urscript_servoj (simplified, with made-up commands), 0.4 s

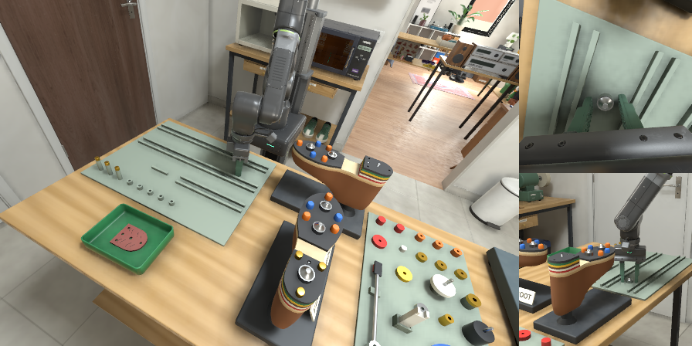R joints -16 36 110 0 35 -100, 438 42 21, 0 0 -100, 90 44 0, 38. Torso joints 412. Base. Camera 982 286 541, -72 -22 -66, -42 89 15
servoj([-0.2826, 0.6285, 1.9124, -0.0026, 0.6046, -1.7403])
rq_move(167)
set_torso([0.412])
set_base([0.000, 0.000, 0.0000])

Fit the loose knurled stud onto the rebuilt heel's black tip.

servoj([-0.2826, 0.6287, 1.9112, -0.0027, 0.6061, -1.7403])
rq_move(255)
set_base([0.000, 0.000, 0.0003])
